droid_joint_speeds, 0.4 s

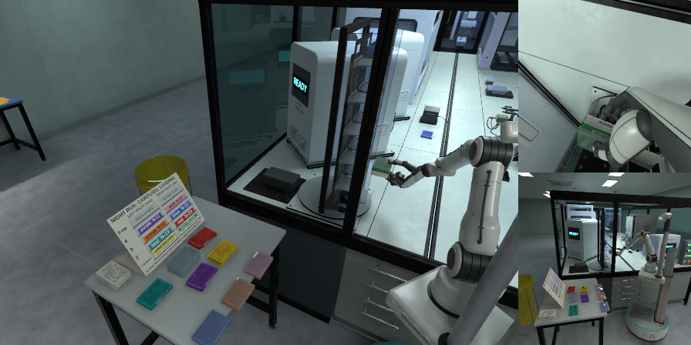R joints 42 25 106 -91 -49 -100, 704 -307 243, 97 23 -1, -1 0 -100, 44, tips 21 34 176, 33 99 178, 9 99 177, -14 62 79, -31 60 72. Torso joints 584. Base. Camera -278 897 1094, 77 -35 -53, -42 -91 -1

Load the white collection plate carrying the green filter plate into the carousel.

[-0.10, 0.04, -0.05, 0.01, 0.09, 0.01, 0.78, 0.000, 0.000, 0.000, 0.000, 0.000, 0.000, 0.000, 0.000, 0.000, 0.000, 0.000, 0.000, 0.000, 0.000, 0.000, 0.000, 0.000, 0.000, 0.000]
